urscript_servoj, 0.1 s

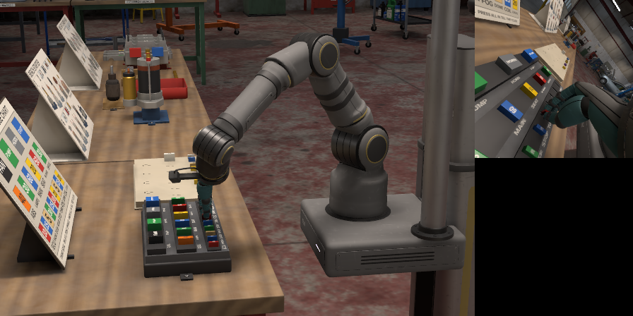R joints -29 26 7 97 -34 87 139, 418 119 45, -1 -8 -100, -5 -100 8, 0, tips 14 33 104, 20 45 106, 6 46 105. Torso joints 444. Base. Camera 534 1672 628, -11 -95 -29, -99 12 -1
servoj([-0.5023, 0.4612, 0.1177, 1.6852, -0.6004, 1.5219, 2.4311])
rq_move(255)
set_thumb([0.014, 0.033, 0.104])
set_index([0.020, 0.045, 0.106])
set_middle([0.006, 0.046, 0.105])
set_torso([0.444])
set_base([0.000, 0.000, 0.0000])

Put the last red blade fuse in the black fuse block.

servoj([-0.5023, 0.4737, 0.1163, 1.6902, -0.6015, 1.5070, 2.4397])
set_thumb([0.017, 0.049, 0.097])
set_index([0.018, 0.037, 0.102])
set_middle([0.005, 0.039, 0.101])
set_base([0.000, 0.000, -0.0005])
